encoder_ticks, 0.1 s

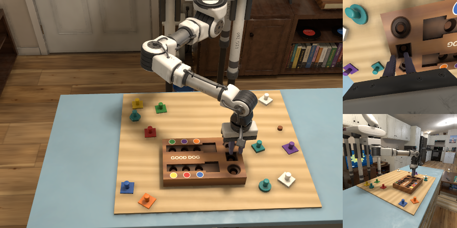R joints 44 97 -92 100 97 -87 52, 756 57 77, 0 0 -100, 7 -100 0, 23. Torso joints 612. Base. Camera 1589 -194 1093, -71 2 -71, 3 100 0
2545,3154,1002,3182,3147,1062,2638,23,612,0,0,2048

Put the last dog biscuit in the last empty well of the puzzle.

2524,3161,1010,3231,3154,1061,2708,34,612,0,0,2048
